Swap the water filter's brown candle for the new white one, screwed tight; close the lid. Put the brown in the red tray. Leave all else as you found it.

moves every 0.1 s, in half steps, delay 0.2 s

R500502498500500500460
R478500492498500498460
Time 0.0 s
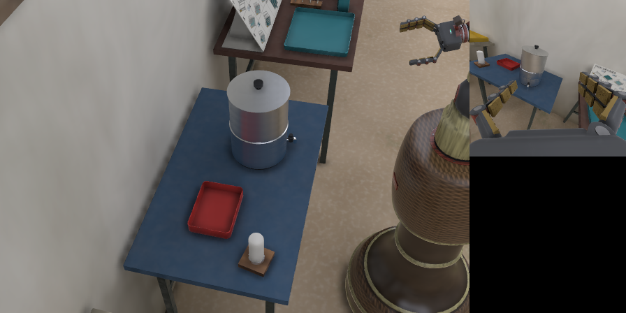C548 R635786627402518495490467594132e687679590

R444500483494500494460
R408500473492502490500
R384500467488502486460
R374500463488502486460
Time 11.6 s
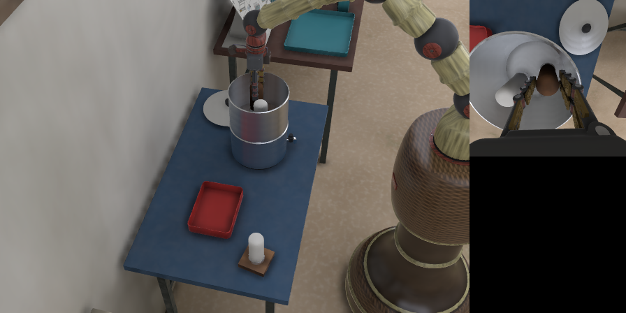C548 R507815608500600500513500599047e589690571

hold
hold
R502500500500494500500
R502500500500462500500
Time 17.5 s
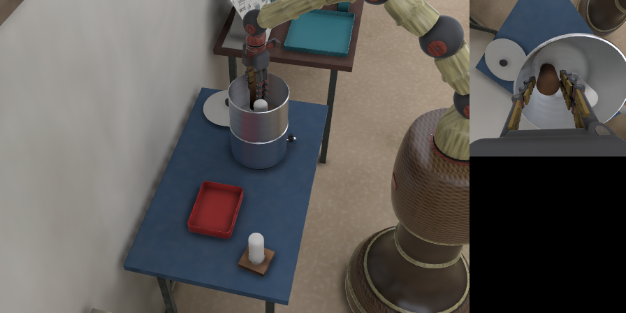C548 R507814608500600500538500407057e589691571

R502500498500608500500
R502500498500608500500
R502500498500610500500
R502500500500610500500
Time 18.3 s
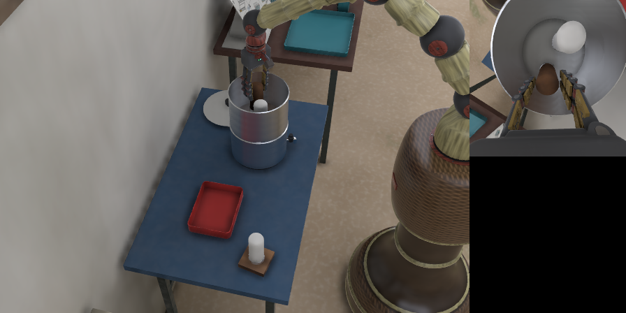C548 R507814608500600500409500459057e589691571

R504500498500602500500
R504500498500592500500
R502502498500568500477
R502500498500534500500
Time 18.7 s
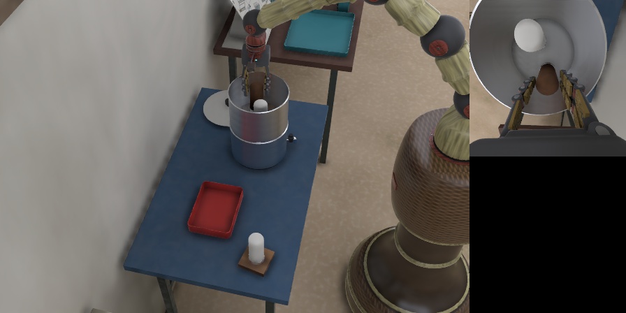C548 R507814608500600500407500536057e589691571

hold
R502500498500500502500
hold
R502500500500500500500
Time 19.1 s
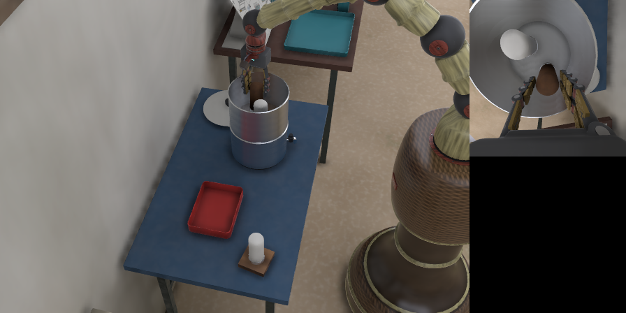C548 R507814608500600500410500543052e589691571

hold
hold
hold
hold
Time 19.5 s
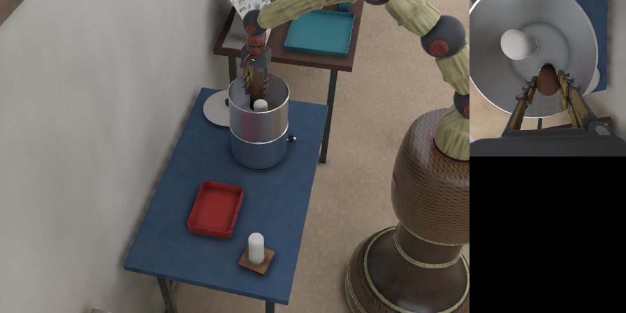C548 R508814608500600500410500543046e589691571

R500500500500480500500
R500500500500446500500
R500500500500414500500
R500500500500396500500
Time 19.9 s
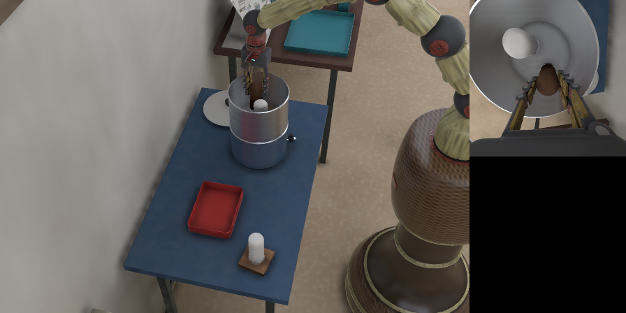C548 R508814608500600500402500521046e589691571

R500500500500390500500
R500500500500388500500
R500500500500388500500
R500500500500388500500
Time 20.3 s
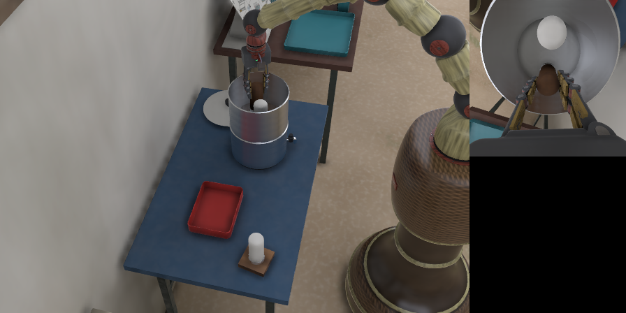C548 R508814608500600500410500457046e589692571

R500500500500390500500
R500500500500390502500
R500500500500388502500
R500500500500388500500
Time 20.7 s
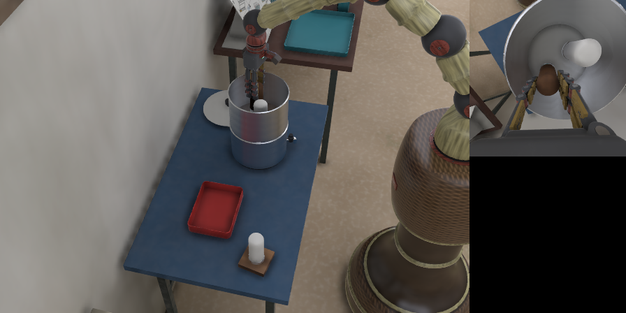C548 R508814608500600500465500406046e589692571

R500500498500388500500
R500500498500388502500
R500500498500388502500
R500500498500390500500
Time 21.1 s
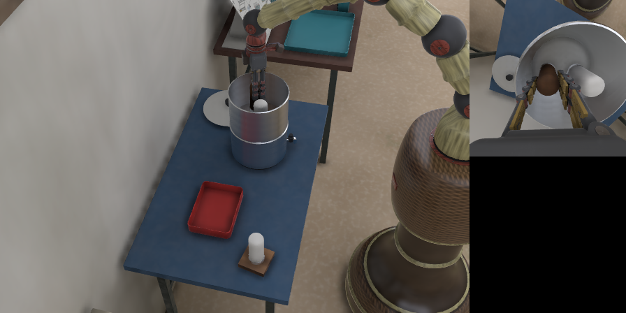C548 R508814608500600500542500409046e589692571

R500500498500390500500
R500500498500390500500
R500500498500390500500
R500500498500390500500
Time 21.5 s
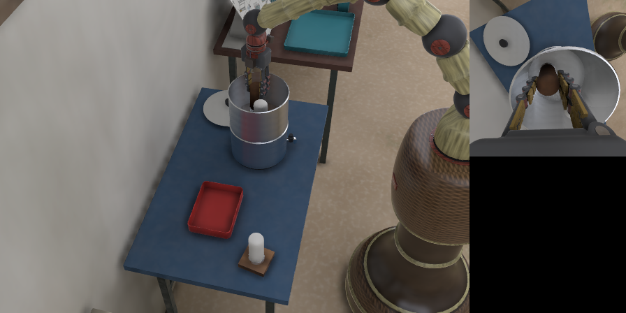C548 R508814608500600500596500473046e589692571

R500500498500390500500
R502498498500390500500
R502496498500396500500
R502494498500410500500
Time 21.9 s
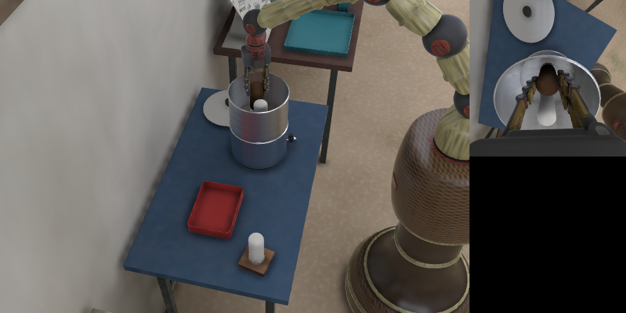C548 R508814608500600500592500540046e590692571

R502494498500438500500
R502494498500470500500
hold
hold
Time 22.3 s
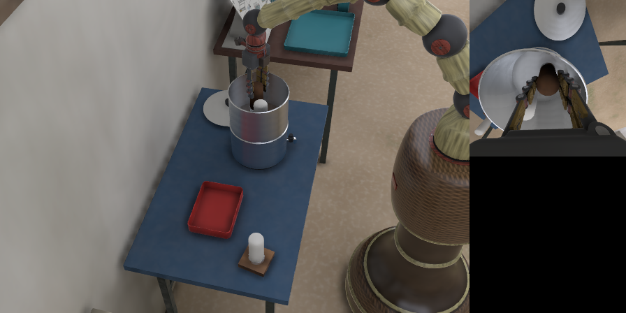C548 R507814608500600500565500576046e590692571

R502494498500500500511
hold
hold
hold
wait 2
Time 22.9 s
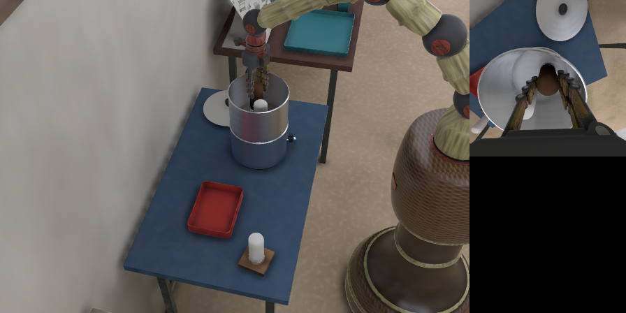C548 R507813608500600500564500577051e590691571

R502504498500506500500
R502502498500536500500
R502502498500570500500
R502502500500596500500
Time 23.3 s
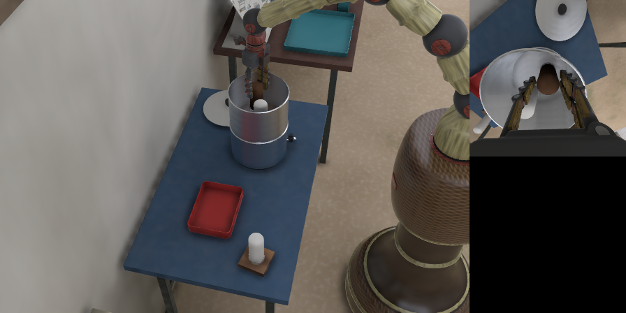C548 R507813608500600500571500570057e590691571

R502502500500606500500
R502502500500608500500
R502502498500608500500
R504500498500610500500
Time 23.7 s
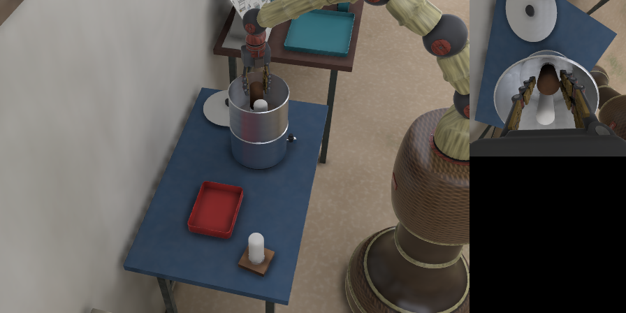C548 R507813608500600500600500498057e590692571

R502500498500610500500
R502500498500608500500
R502502498500608500500
R502502498500610500500
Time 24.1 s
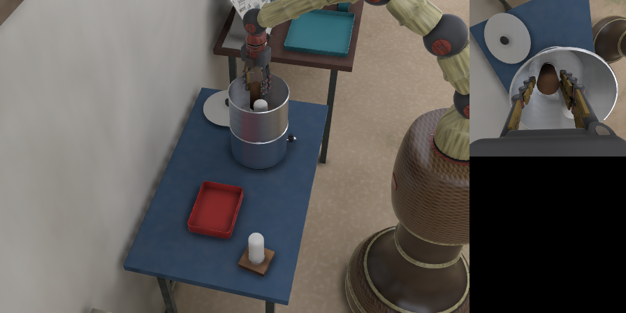C548 R507813608500600500577500436057e590692571

R502500500500610500500
R502500500500608500500
R502500500500608500500
R502502498500608500500
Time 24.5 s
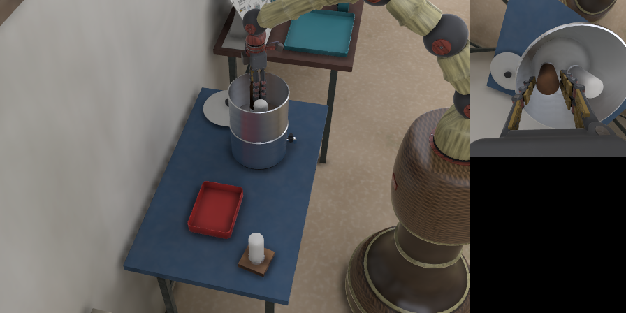C548 R507813608500600500510500401057e590692571

R502500498500610500500
R502500498500610500500
R502500498500610500500
R502502498500608500500
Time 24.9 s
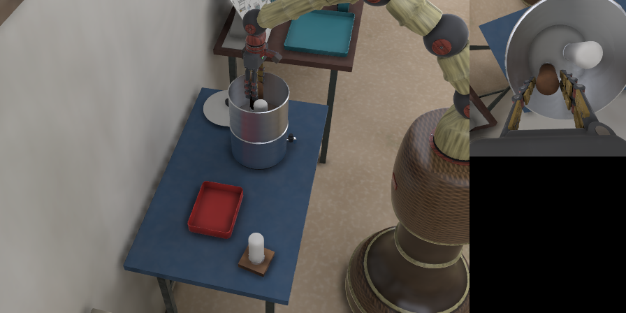C548 R507814608500600500431500428057e590692571

R502500498500608500500
R502500500500608500500
R502500500500608500500
R504502498500598500500
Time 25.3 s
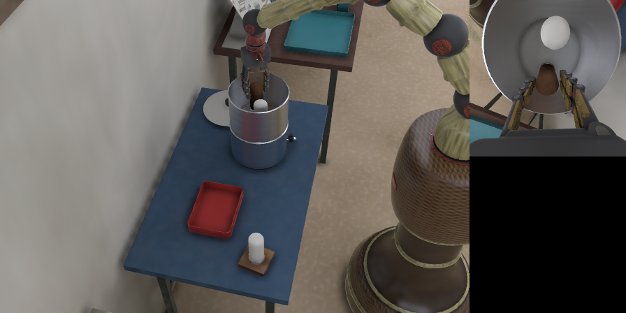C548 R507814608500600500401500486057e590692571

R504502498500584500477
R502500498500550500500
R502500498500520502500
R502500498
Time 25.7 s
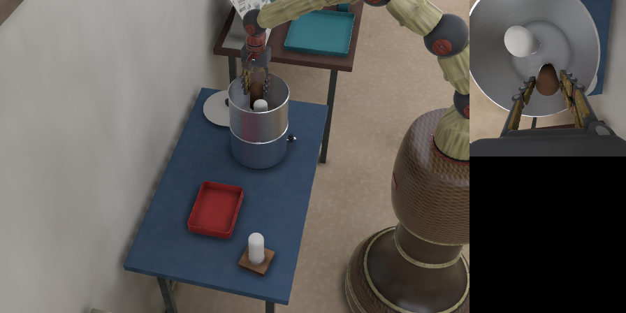C548 R507814608501600500409501542057e590692571

hold
Re488494504
Re488494504
hold
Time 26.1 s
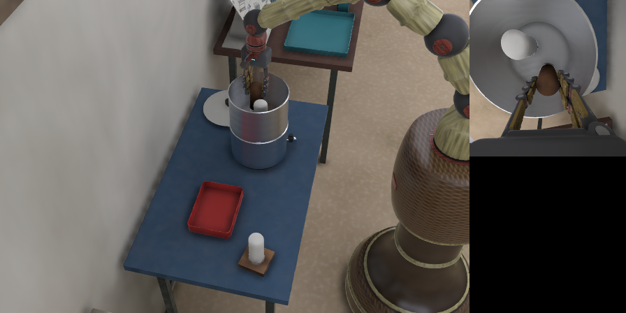C548 R508814608500600500410500543047e590692571

R500500500502494500500
R500500500502464500500
R500500500500428500500
R500500500500402500500
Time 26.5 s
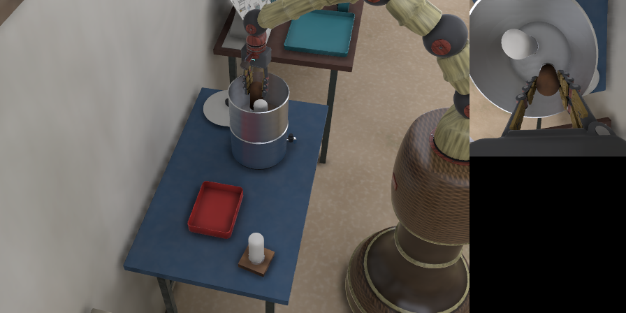C548 R508814608500600500406500535046e590692571

R500500500500392500500
R500500500500390500500
R500500500500388500500
R500500500500388500500
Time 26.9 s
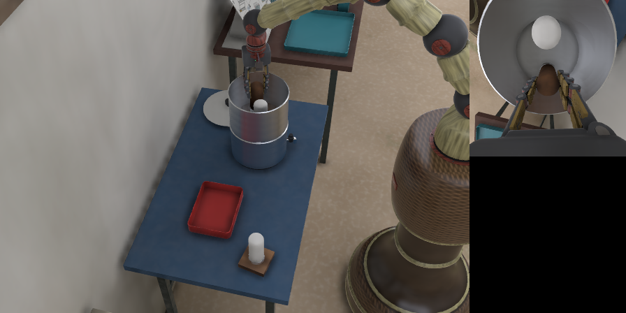C548 R508814608500600500406500466046e590692571

R500500500500388502500
R500500500500388502500
R500500500500388502500
R500500500500388502500
